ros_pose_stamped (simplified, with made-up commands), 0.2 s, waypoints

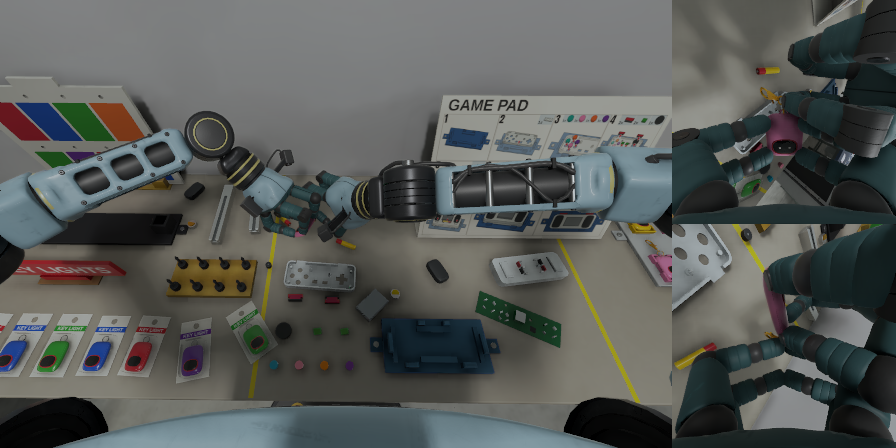R 461 34 876, 43 59 -69, 45 52 73, 0, tips 18 -6 109, 19 7 110, -19 5 109, -19 -6 109. L 407 49 876, -29 -65 -70, -30 -64 71, 22, tips 18 19 107, 19 -19 107, -19 -18 106, -19 19 107. Base. Head 0 56. Camera 125 0 1319, 56 0 -83, 0 -100 0
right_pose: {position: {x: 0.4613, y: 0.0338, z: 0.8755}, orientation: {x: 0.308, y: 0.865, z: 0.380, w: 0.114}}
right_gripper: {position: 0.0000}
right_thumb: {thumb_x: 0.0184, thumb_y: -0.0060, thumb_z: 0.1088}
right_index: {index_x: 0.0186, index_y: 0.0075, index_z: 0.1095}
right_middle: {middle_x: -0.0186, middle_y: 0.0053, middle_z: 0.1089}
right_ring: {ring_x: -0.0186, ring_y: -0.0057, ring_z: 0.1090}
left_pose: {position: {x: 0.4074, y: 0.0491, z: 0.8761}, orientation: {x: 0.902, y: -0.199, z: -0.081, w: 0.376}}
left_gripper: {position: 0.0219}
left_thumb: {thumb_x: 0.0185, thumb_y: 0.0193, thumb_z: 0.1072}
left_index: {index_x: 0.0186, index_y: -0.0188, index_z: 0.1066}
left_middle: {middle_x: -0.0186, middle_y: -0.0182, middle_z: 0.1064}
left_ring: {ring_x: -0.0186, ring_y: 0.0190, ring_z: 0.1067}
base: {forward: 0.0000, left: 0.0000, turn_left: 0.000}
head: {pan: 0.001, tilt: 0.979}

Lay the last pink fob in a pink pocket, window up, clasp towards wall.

right_pose: {position: {x: 0.4653, y: 0.0338, z: 0.8755}, orientation: {x: 0.308, y: 0.865, z: 0.378, w: 0.114}}
right_thumb: {thumb_x: 0.0183, thumb_y: -0.0011, thumb_z: 0.1050}
right_index: {index_x: 0.0186, index_y: -0.0013, index_z: 0.1026}
right_middle: {middle_x: -0.0186, middle_y: -0.0022, middle_z: 0.1031}
right_ring: {ring_x: -0.0186, ring_y: 0.0019, ring_z: 0.1032}
left_pose: {position: {x: 0.4107, y: 0.0478, z: 0.8765}, orientation: {x: 0.902, y: -0.198, z: -0.083, w: 0.375}}
left_gripper: {position: 0.0070}
left_thumb: {thumb_x: 0.0185, thumb_y: 0.0112, thumb_z: 0.1021}
left_index: {index_x: 0.0186, index_y: -0.0039, index_z: 0.0966}
left_middle: {middle_x: -0.0186, middle_y: -0.0045, middle_z: 0.0964}
left_ring: {ring_x: -0.0186, ring_y: 0.0043, ring_z: 0.0967}
base: {forward: -0.0003, left: -0.0001, turn_left: 0.000}
head: {pan: -0.016, tilt: 0.970}
